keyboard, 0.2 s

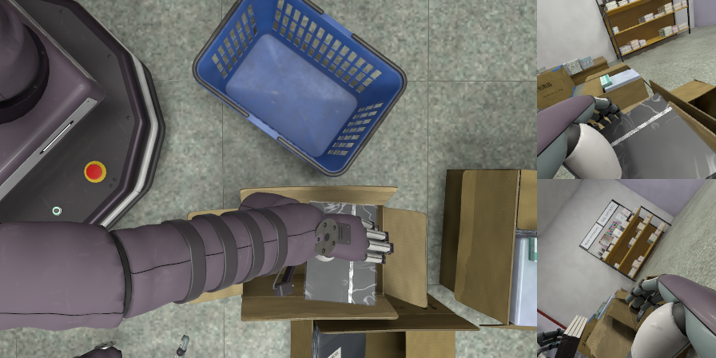R -112 784 -407, 66 -14 74, 74 -4 -67, 114, tips 15 -24 137, 21 109 141, 4 109 141, -13 110 136, -28 111 118. L 151 703 -159, 14 94 -31, -99 16 4, 114, tips 15 27 135, 21 -117 136, 4 -118 136, -12 -118 131, -28 -113 116. Camera 1076, 2 100 -2, 100 -2 0

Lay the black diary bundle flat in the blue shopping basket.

L> a8 r28 w62 k3 e4 l6
